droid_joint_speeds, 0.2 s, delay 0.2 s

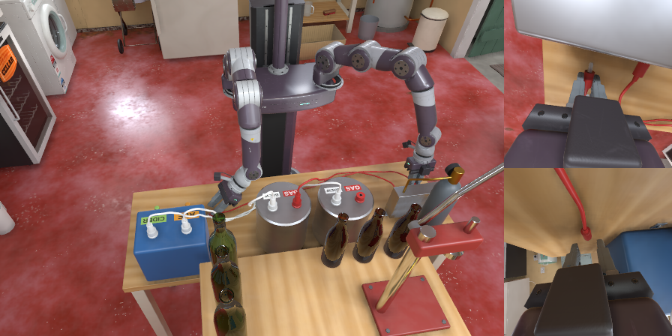R joints 0 55 32 83 -91 44 -15, 465 -340 784, 14 -69 -71, 98 21 -1, 34. L joints 34 66 -2 88 9 22 -41, 470 453 796, 12 1 -99, 3 -100 -1, 16. Torso joints 715. Base. Camera 1294 -298 1860, -68 9 -72, 14 99 -1

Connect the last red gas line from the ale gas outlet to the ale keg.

[-0.01, 0.16, -0.02, -0.13, 0.03, 0.01, -0.02, 0.73, 0.00, 0.00, 0.00, 0.00, 0.00, 0.00, 0.00, 0.99, 0.000, 0.000, 0.000, 0.00]
